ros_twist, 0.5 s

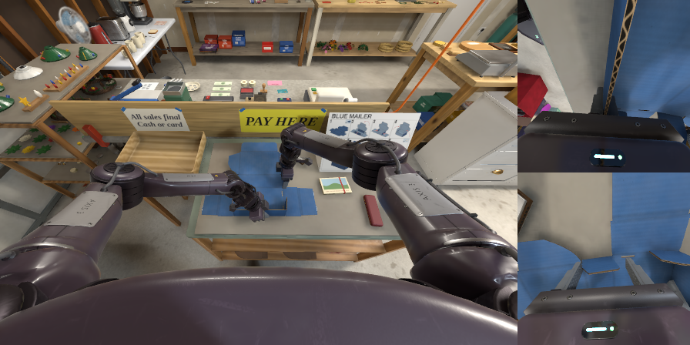R 581 -121 68, 2 0 -100, -100 0 -2, 81. L 413 -33 32, 0 -42 -91, 100 0 0, 3. Base. Head 0 55. Camera 129 1 772, 57 0 -82, 0 -100 0

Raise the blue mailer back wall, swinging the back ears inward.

right_twist: {linear: {x: -0.087, y: -0.002, z: 0.052}, angular: {x: 0.00, y: 0.00, z: 0.00}}
right_gripper: {position: 0.080}
left_twist: {linear: {x: -0.001, y: -0.001, z: 0.000}, angular: {x: 0.00, y: 0.00, z: 0.00}}
left_gripper: {position: 0.000}
cmd_vel: {linear: {x: 0.000, y: 0.000}, angular: {z: 0.000}}
head: {pan: 0.00, tilt: 0.00}
